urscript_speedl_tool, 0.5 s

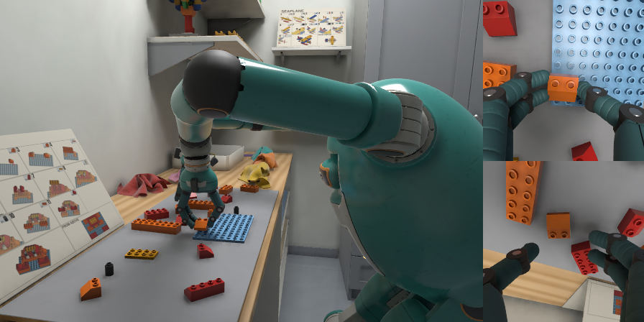R -177 264 1012, -25 97 1, 21 7 -98, 53, tips 0 -36 145, 12 35 147, -12 35 147. L -95 289 836, 4 97 23, 99 0 -17, 27, tips 0 21 145, 12 -22 147, -12 -23 147. Base. Camera 338, 0 16 99, 100 -1 0

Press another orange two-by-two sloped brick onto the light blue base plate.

speedl(in_tool([0.000, 0.000, 0.000, 0.00, 0.00, 0.00]), a=5) # right
rq_move(147) # right
set_thumb([0.000, 0.000, 0.000]) # right
set_index([0.000, 0.000, 0.000]) # right
set_middle([0.000, 0.000, 0.000]) # right
speedl(in_tool([-0.001, 0.003, 0.012, 0.05, 0.02, -0.06]), a=5) # left
rq_move(231) # left
set_thumb([0.000, 0.000, 0.000]) # left
set_index([0.000, 0.000, 0.000]) # left
set_middle([0.000, 0.000, 0.000]) # left
set_base([0.000, 0.000, 0.000])
